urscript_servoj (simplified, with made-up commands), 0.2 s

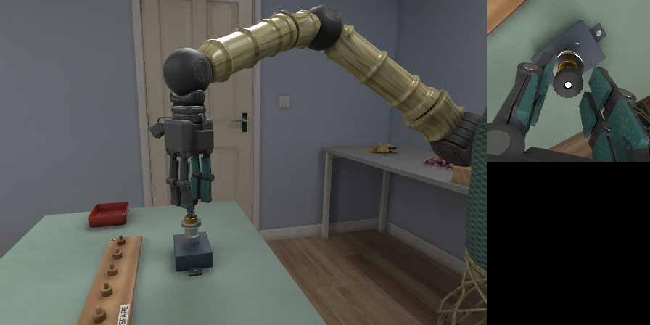R joints 131 18 37 80 138 69 88, 864 -132 134, 0 -1 -100, -81 -58 0, 38. Torso joints 508. Camera 931 462 313, -28 -94 -19, -96 28 0
servoj([2.2878, 0.3116, 0.6447, 1.3928, 2.4141, 1.2010, 1.5289])
rq_move(168)
set_torso([0.508])

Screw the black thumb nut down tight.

servoj([2.2424, 0.3558, 0.7397, 1.3877, 2.3208, 1.2574, 1.1034])
